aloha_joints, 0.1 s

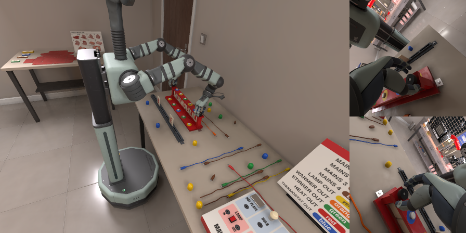R joints 112 -8 -23 62 -71 -81 -139, 479 -222 126, 0 0 -100, -95 -30 0, 43, tips 12 12 105, 20 67 106, 6 67 106, -8 34 55. L joints 111 6 23 60 72 -82 139, 475 216 122, 0 1 -100, 95 30 0, 42, tips 13 -12 104, 20 -67 105, 5 -66 105, -8 -34 55. Torso joints 689. Base. Camera -46 -906 714, 36 72 -60, 91 -40 7
[1.940, 0.103, 0.408, 1.051, 1.251, -1.429, 2.430, 0.53, 0.013, -0.012, 0.104, 0.020, -0.067, 0.105, 0.005, -0.066, 0.105, -0.008, -0.034, 0.055, 1.962, -0.142, -0.407, 1.087, -1.243, -1.413, -2.425, 0.53, 0.012, 0.012, 0.105, 0.020, 0.067, 0.106, 0.006, 0.067, 0.106, -0.008, 0.034, 0.055, 0.689, 0.000, 0.000, 0.000]

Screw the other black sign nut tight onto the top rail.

[1.940, 0.102, 0.408, 1.052, 1.251, -1.429, 2.430, 0.40, 0.013, -0.018, 0.104, 0.020, -0.060, 0.105, 0.005, -0.060, 0.105, -0.008, -0.034, 0.055, 1.962, -0.141, -0.408, 1.087, -1.243, -1.412, -2.425, 0.38, 0.013, 0.019, 0.105, 0.020, 0.059, 0.106, 0.006, 0.060, 0.106, -0.008, 0.034, 0.055, 0.689, 0.000, 0.000, 0.000]
